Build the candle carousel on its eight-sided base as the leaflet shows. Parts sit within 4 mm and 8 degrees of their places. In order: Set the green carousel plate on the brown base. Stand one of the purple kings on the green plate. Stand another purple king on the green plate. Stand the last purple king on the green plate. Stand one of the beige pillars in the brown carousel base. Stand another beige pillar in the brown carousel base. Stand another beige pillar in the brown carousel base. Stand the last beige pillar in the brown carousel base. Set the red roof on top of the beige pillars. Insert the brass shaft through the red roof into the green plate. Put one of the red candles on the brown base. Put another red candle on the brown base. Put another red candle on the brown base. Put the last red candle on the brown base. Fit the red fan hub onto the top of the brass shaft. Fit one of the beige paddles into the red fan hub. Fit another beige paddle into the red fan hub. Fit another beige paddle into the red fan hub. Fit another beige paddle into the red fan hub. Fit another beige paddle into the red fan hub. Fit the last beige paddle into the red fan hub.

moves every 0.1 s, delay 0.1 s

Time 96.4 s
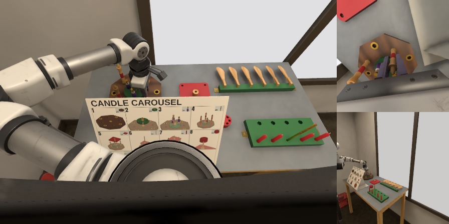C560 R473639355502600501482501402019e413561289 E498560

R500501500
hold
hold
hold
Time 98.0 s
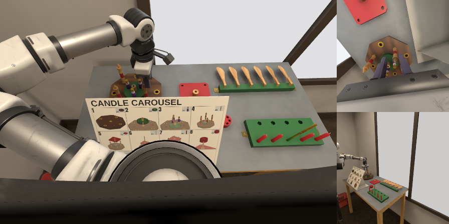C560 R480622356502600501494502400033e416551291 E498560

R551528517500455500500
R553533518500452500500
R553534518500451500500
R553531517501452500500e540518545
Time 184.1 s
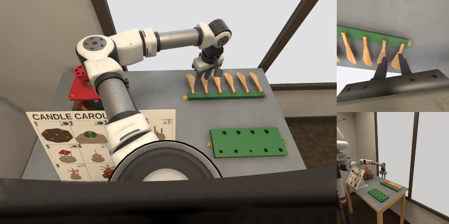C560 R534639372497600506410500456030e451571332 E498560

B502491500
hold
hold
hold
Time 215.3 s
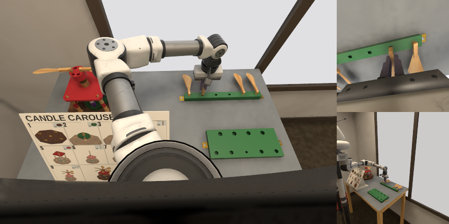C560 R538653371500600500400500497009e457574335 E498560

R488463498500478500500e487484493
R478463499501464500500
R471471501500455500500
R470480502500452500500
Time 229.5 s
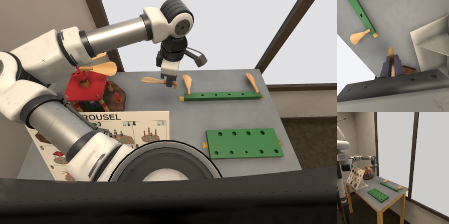C560 R494612345495600501488500401009e419558299 E498560

R437482491499466502500e481480445
R436483493499466502500e489469446
R436483495499466502500
R435484497500466502500
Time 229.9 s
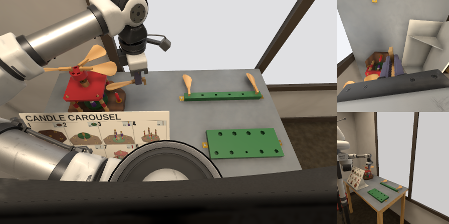C560 R468604341493600497536500407009e411551277 E498560

R435486500499467502500
R435488503499468502500
R436490506499471501500
R437494509500479501500
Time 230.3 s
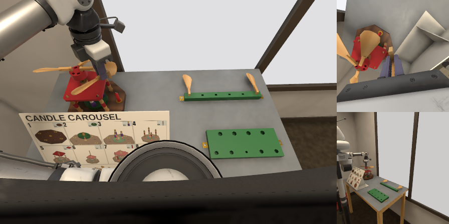C560 R440598341494600492576499435009e410546263 E498560

R440499512500487501500
R450505514
R462509514500499501500
R476511512
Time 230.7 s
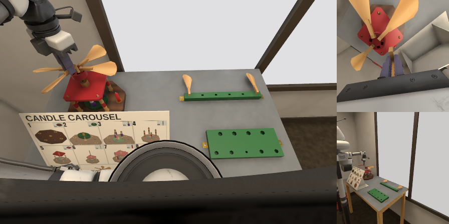C560 R418597345496599490588499453009e409547262 E498560

R487512508
R495508504
hold
hold
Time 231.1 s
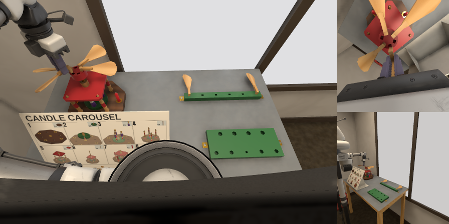C560 R409602349495599490588499453009e409550265 E498560

hold
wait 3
R500502503
R500504504
R500505503
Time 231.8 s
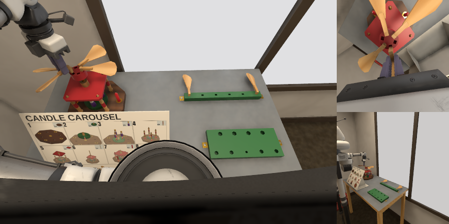C560 R409602350495599490588500453009e409550265 E498560

R501504501
R501503500
R500504500
R499505500
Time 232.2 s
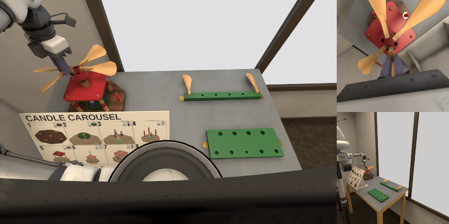C560 R409604350495599490588500453009e409551266 E498560

R500506500
R500509499
R500510499
hold
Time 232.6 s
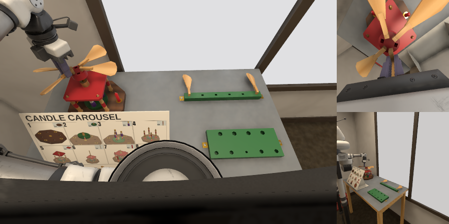C560 R409607350495599490588500453009e408552265 E498560

R499502500
hold
hold
R500500500500500500511
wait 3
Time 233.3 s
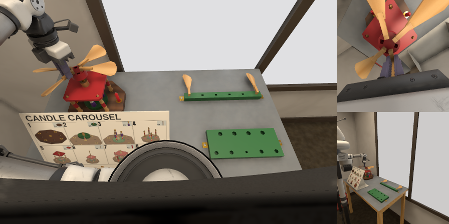C560 R409608350495599490588500453009e408553265 E498560

hold
hold
hold
hold
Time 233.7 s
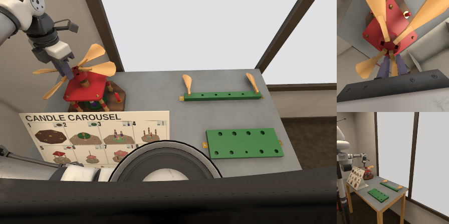C560 R409608350495599490588500453020e408553265 E498560

hold
hold
hold
hold
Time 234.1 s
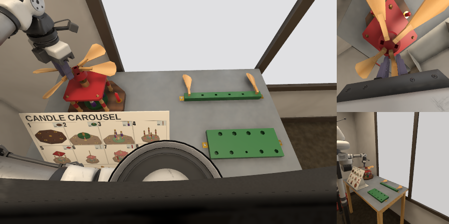C560 R409608350495599490588500453020e408553265 E498560

Re501495499
Re504485499
Re506478500
Re505482500
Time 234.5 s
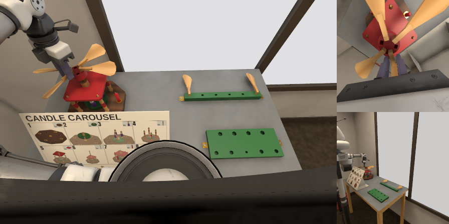C560 R409608350495599490588500453020e409550265 E498560

hold
hold
hold
R500499500
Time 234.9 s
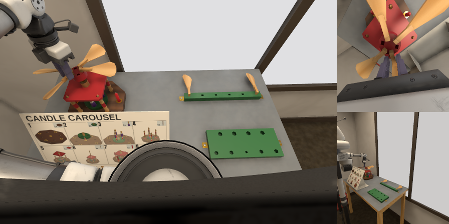C560 R409608350495599490588500453020e410546265 E498560

R501492500
R504486498500501500500
R516484493500505500500
R529487487500511500500
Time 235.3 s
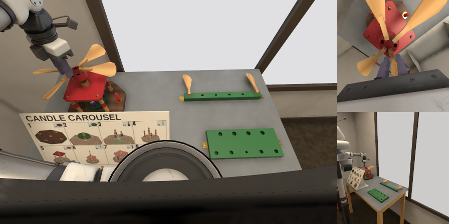C560 R410605349495599490588500452020e411544265 E498560

R545494482500523499500
R556501481501535499510
R562510484501543498500
R563517488500546498500
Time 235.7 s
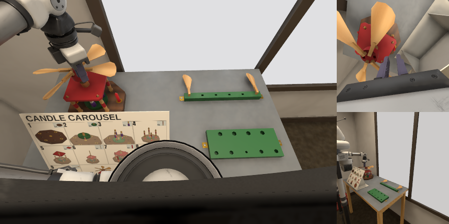C560 R430602342492600494563501423020e411542259 E498560

R562524495499547498500
R561529501499547498500
R559532507500547497500
R558534511499547497500
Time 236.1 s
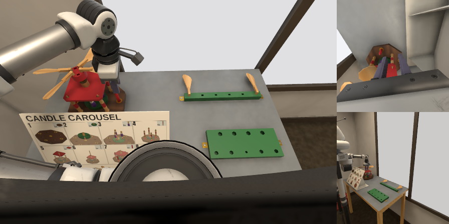C560 R455613340493600499500499400030e409548264 E498560

R556534516499547497500
R555533521499546498500
R554531525499546498500
R554530527498546498500
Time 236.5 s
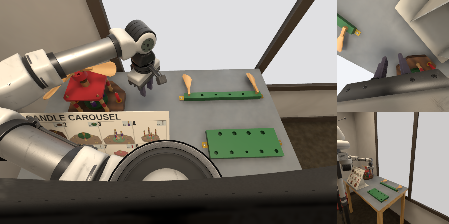C560 R479627348497600502437499422030e412558284 E498560

R554528528498546498500
R554526530499545499500
R553523531499538499500
R550519530499529500500
